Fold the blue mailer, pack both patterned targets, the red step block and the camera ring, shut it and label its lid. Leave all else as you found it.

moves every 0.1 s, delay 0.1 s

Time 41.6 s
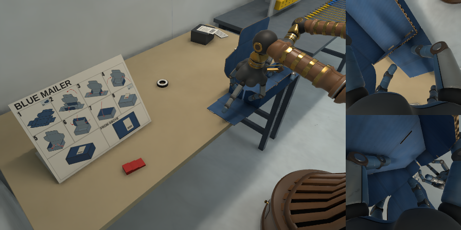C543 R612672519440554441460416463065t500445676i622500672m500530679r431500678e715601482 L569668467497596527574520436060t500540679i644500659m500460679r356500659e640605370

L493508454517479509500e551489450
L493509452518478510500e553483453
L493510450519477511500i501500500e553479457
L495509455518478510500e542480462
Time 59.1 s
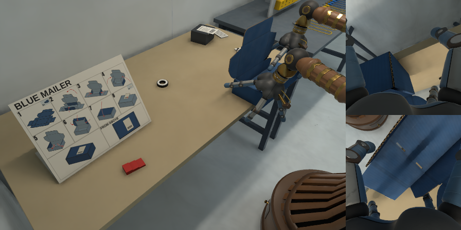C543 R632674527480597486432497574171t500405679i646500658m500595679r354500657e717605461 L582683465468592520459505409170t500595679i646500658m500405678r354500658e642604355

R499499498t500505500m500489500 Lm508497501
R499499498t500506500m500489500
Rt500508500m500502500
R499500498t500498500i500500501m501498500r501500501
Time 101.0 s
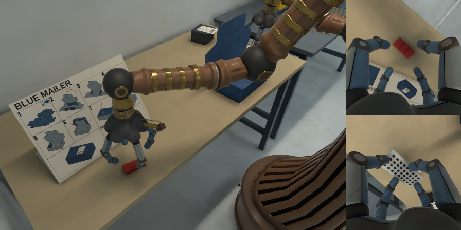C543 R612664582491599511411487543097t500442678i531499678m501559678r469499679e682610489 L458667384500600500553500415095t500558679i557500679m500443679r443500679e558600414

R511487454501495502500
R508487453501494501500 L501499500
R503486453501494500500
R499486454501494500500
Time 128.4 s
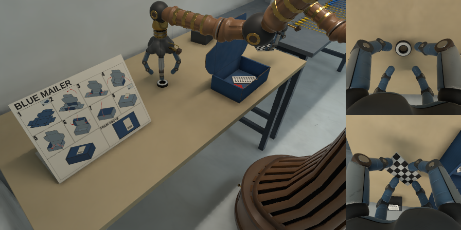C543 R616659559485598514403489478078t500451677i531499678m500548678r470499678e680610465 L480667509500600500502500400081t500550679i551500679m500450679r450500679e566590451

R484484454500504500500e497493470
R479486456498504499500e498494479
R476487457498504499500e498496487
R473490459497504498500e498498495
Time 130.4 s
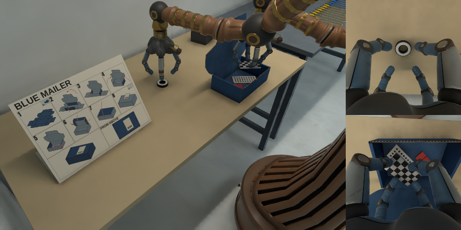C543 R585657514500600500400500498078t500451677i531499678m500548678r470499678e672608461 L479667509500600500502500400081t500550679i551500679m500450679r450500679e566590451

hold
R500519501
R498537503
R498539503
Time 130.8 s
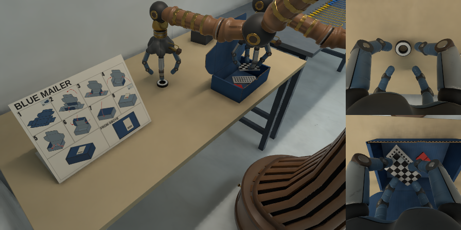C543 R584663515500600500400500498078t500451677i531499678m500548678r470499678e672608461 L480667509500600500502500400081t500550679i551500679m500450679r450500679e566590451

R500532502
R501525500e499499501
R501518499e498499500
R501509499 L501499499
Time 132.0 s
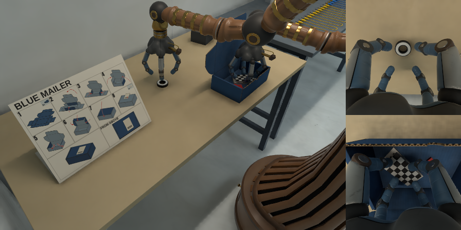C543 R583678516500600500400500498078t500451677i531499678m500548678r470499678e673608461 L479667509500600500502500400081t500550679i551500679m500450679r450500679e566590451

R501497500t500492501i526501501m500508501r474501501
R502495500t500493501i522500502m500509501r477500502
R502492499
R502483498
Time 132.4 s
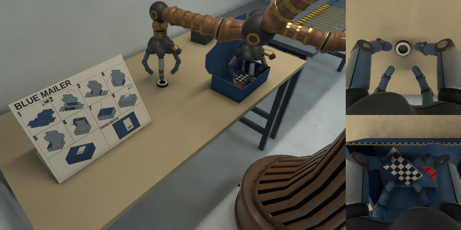C543 R583677516500600500400500498091t500444678i553500678m500555678r448500679e673608462 L479667509500600500502500400081t500550679i551500679m500450679r450500679e566590451

R504472498
R505464497
R506462495e496499499
R506470495
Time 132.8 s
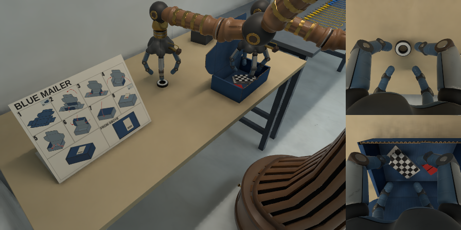C543 R584668515500600500400500498094t500443679i556500679m500557678r443500679e673608461 L479667509500600500502500400081t500550679i551500679m500450679r450500679e566590451

R504486497
hold
hold
hold
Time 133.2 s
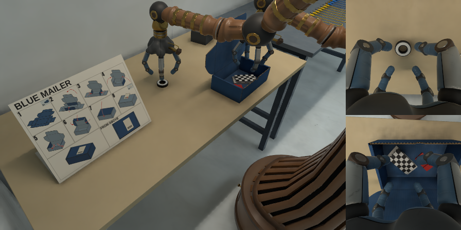C543 R585658514500600500400500498094t500443679i556500679m500557678r443500679e673608460 L479667509500600500502500400081t500550679i551500679m500450679r450500679e566590451

R515490507t500505500i495500500m500495500r506500500 L501506500
R529482514t500511500i489500500m500489500r512500500 L501513500
R535484519t500511500i488500500m500489500r512500500e505500493 L502515500
R536491524t500511500i488500500m500489500r513500500e503500495 L502514501
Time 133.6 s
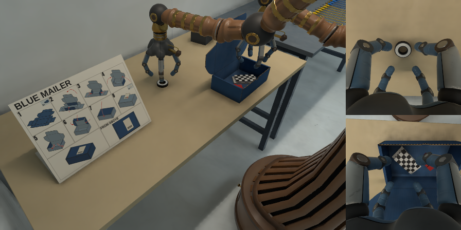C543 R591654517499600500400500498084t500448679i552500679m500552679r448500679e675608458 L479670509500600500502500400081t500550679i551500679m500450679r450500679e565589451

R536496529t500511500i488500500m500489500r513500500e502500501 L501513500
R535500532t500511500i488500500m500489500r512500500e502501506 L501511500
R534502533t500504500i495500500m500490500r506500499e502502510 L501511500
R533502533500500499500t500504500i495500500m500495500r504500499e502503513 L501511499
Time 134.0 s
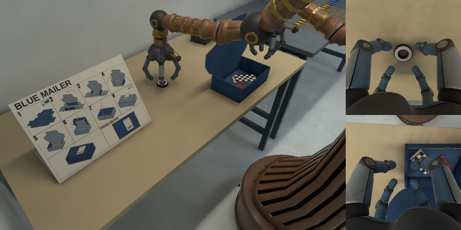C543 R604652527499600500400499498059t500461679i539500679m500540679r462500679e676608456 L479676510500600500502500400081t500550679i551500679m500450679r450500679e564589451

R533503534t500501500i498500500m500499500e502503516 L502509499
R532503534t500504499i493500498m500496498r507500498e502503518 L501508499
R529502531t500502500i498500500m500498500r501500500 L501507499
R525501526t500503499i495500498m500495499r503500499 L501507499
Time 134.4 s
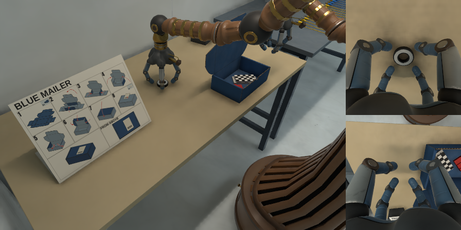C543 R620653544500600500400500498047t500467678i532500679m500533678r469500678e677609460 L479681510500600500502500400081t500550679i551500679m500450679r450500679e563588451

R515500515t500507497i490500496m500490496r508500496
R505499505t500500501i502500501m500501501r498500501
Ri505500502 Lm500499500
hold
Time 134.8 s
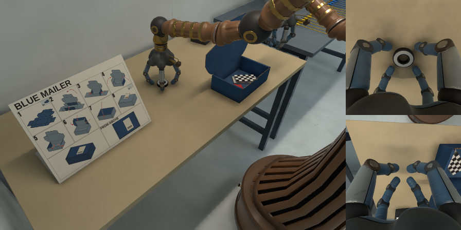C543 R627654552500600500400500498035t500472677i525500676m500526676r474500676e678609465 L479682510500600500502500400080t500550679i551500679m500450679r449500679e563588451

hold
Lm499498500r499500500
R500499499
R500499498 Li500500499
L501502499
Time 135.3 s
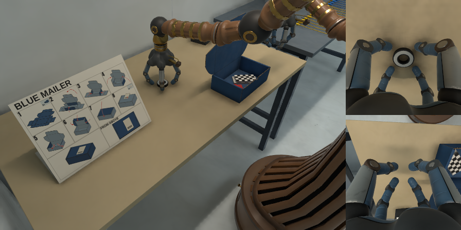C543 R627654552500600500400500498043t500469679i532500679m500532679r469500679e678609465 L479682510500600500502500400081t500550679i551500679m500449679r449500679e562588451

hold
Li500500501
Li500500501
Lt500494500i496500501m500505501r505500501
Lt500489500i490500500m500510500r510500500
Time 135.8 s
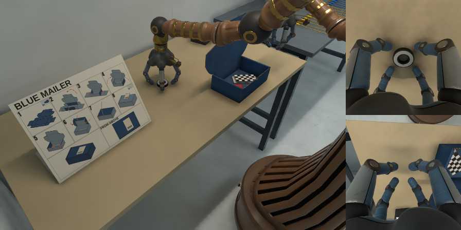C543 R626654551500600500400500498043t500469679i532500679m500532679r469500679e678609464 L479682510500600500502500400082t500550679i551500679m500449678r449500679e563588451

Lt500488500i488500500m500512500r512500500
Lt500488500i488500500m500513500r513500500
Lt500488500i488500500m500512500r512500500
Lt500487500i488500500m500512500r512500500
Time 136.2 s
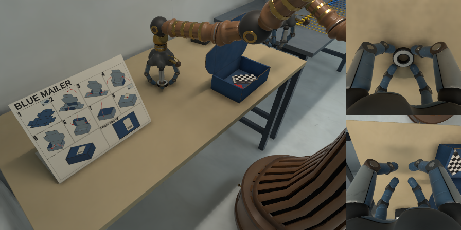C543 R626654551500600500400500498043t500469679i532500679m500532679r469500679e678609464 L479682510500600500502500400060t500539679i541500679m500459679r459500679e563588451

Lt500497498i496500498m500505498r503500498
L502504499t500491494i487500493m500514493r512500493
Lt500485491i479500489m500523488r521500489
Lt500483492i476500489m501525488r523500489
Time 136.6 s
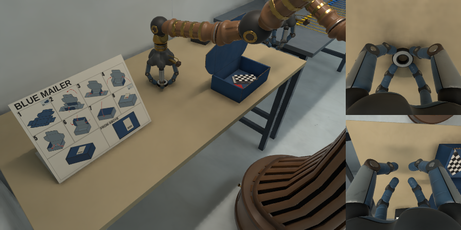C543 R626654551500600500400500498043t500469679i532500679m500532679r469500679e678609464 L479682510500600500502500400052t500534679i537500679m500463679r465500679e562588451

hold
Li477500489m501524489
hold
hold
L502492498
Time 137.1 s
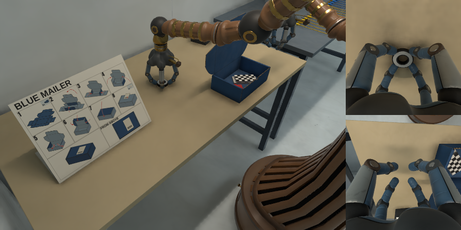C543 R626654551500600500400500498043t500469679i532500679m500532679r469500679e678609464 L479683510500600500502500400050t500534679i536500678m500464678r466500678e563588451

L503481497
L505475495
R501499499 L511476490501500501500
L521481479502500502500
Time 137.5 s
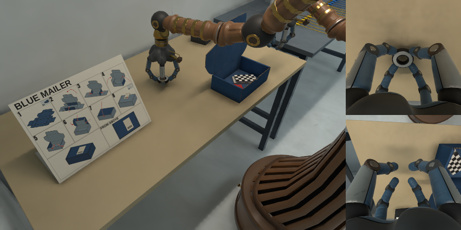C543 R626654552500600500400500498043t500469679i532500679m500532679r469500679e678609464 L481675508499600500502500400050t500534679i536500678m499464679r466500678e566590449

L530486469503500503500e537528466
L534489463504500503500
L534489462504500503500
L533488461503500503500i478501490m502524489r522499490
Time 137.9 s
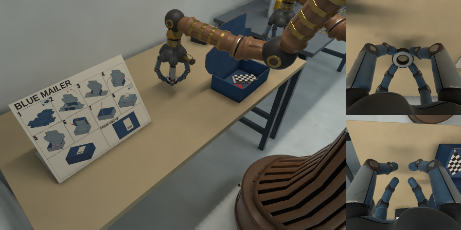C543 R626654551500600500400500498043t500469679i532500679m500532679r469500679e678609464 L493669495494600506502506400050t500534679i536500678m499464679r466500678e581602434

L532487461503500502500
L531486461503500502500
L532485462503500502500
L534483464503500501500
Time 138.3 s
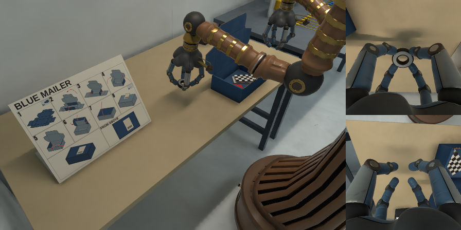C543 R626654551500600500400500498043t500469679i532500679m500532679r469500679e678609465 L507662479488599511502511401050t500534679i536500678m500464679r466500678e593610409

L536482467503501501500
L540482474502501501500
L544483483501500501500
L547487496
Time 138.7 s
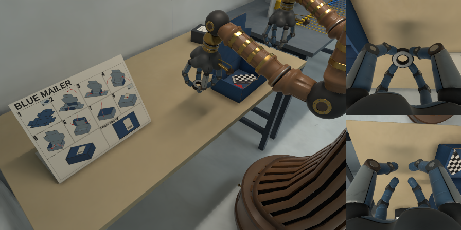C543 R626654551500600500400500498043t500469679i532500679m500532679r469500679e678609465 L523655466485598514501515401050t500534679i536500678m500464679r466500678e601610384

L548490509
L546494520499500498500e498500497
L544497527498500497500e494502509
L541500531498500497500
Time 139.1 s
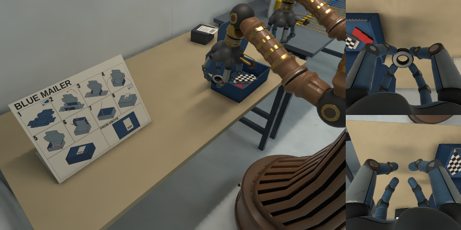C543 R626654551500600500400500498043t500469679i532500679m500532679r469500679e678610465 L543651471486598514501514401050t500534679i536500678m500464679r466500678e604609374

L539501533498500497500
L537503535497500496500
L536503536497501496500
L535504536497501497500
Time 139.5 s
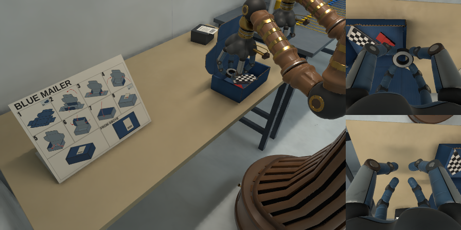C543 R626654551500600500400500498043t500469679i532500679m500532679r469500679e678610465 L560652486490599510502510401050t500534679i536500678m500464679r466500678e602611384

L534505538497500497500
L535506540497500496500
L535507541496500495500
L533506538496500495500
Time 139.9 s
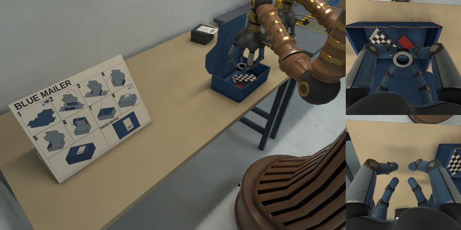C543 R626654551500600500400500498043t500469679i532500679m500532679r469500679e678610465 L575655503495600504502504400050t500534679i536500678m500464679r466500678e601611400

L527505532497500496500
L516502518
hold
L500499498
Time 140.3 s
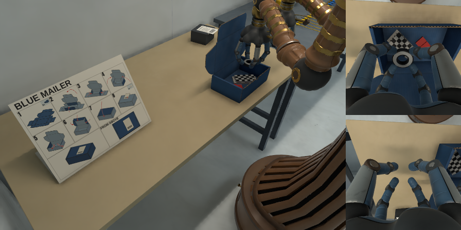C543 R626654552500600500400500498043t500469679i532500679m500532679r469500679e678610465 L585657515499600499503499400050t500534679i536500678m500464679r466500678e601610414

L499500498501500499500
hold
hold
L500499499
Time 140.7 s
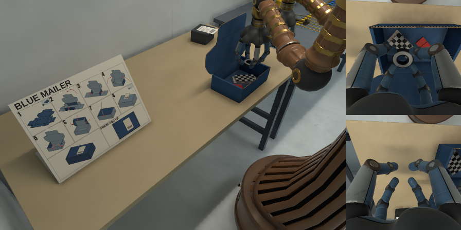C543 R626654551500600500400500498043t500469679i532500679m500532679r469500679e678610465 L585657515500600500502500400050t500534679i536500678m500464679r466500678e601610414

hold
L500498498
L500498497
hold
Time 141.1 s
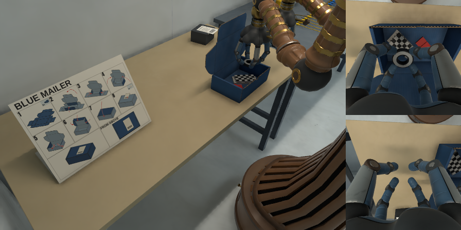C543 R626654552500600500400500498043t500469679i532500679m500532679r469500679e678610465 L585657514500600500502500400050t500534679i536500678m500464679r466500678e601610414

hold
hold
L498518501
L497535503
L497538502
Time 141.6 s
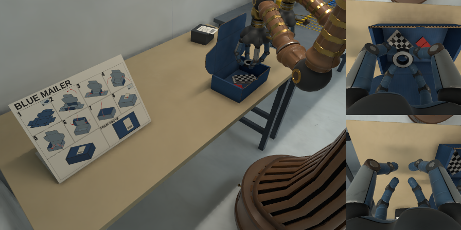C543 R626654552500600500400500498043t500469679i532500679m500532679r469500679e678610465 L584660515500600500502500400050t500534679i536500678m500464679r466500678e601610414

L498532501
L499525500
L500517499
L500508499
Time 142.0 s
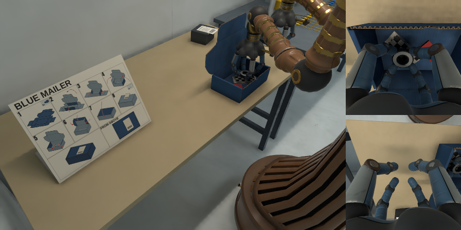C543 R626654552500600500400500498043t500469679i532500679m500532679r469500679e678610465 L583674516500600500503500400050t500534679i536500678m500464679r466500678e601610413

L500502498
hold
hold
Lt500488495i483500493m501519492r516500493
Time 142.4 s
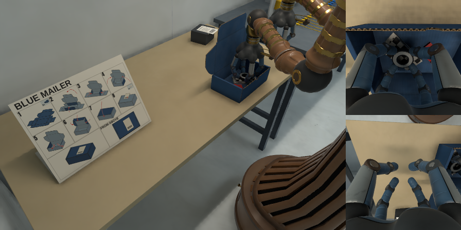C543 R626654552500600500400500498043t500469679i532500679m500532679r469500679e678610465 L583677515500600500502500400050t500534679i536500678m500464679r466500678e601610413

L501498500t500496498i494500498m500507498r506500498
Lt500501500i501500500m500499500r499500500
L500497499t500501500i501500500m500499500r499500500
L500494499t500501500i501500500m500498500r498500500
L501489499t500502500i502500500r498500500
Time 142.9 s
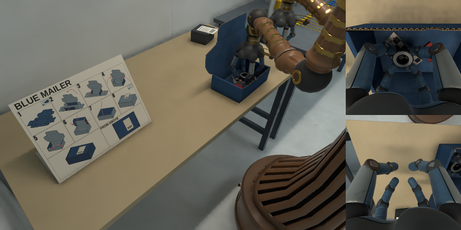C543 R626654552500600500400500498043t500469679i532500679m500532679r469500679e678610465 L583676515500600500502500400054t500536679i538500679m500461679r464500679e601610413

L502478498t500506500i505500500m500495500r494500500
L503468496t500509500i508500500m500492500r492500500
L504463495i506500500m500494500
L505465495r496500500
